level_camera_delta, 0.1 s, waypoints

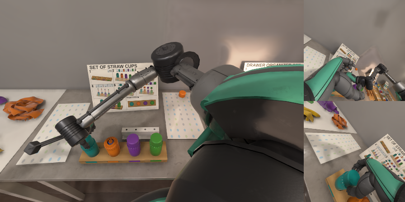R -270 475 266, 0 100 0, -51 0 86, 51, tips 15 14 124, 24 80 126, 6 79 125, -10 42 58, -21 41 53. L -428 234 125, 99 6 13, 13 -2 -99, 82, tips 15 2 124, 21 -95 125, 4 -95 125, -12 -96 122, -27 -93 108. Base. Head -44 42. Camera 612, 1 68 73, 100 -1 0

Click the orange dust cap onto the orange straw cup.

R500500500500500500510t500495500i500505500m500505500r500499505l500498503 L499500500500500500499t500500500i500501500m500500500r500500500l499496498 B500500500 E505500
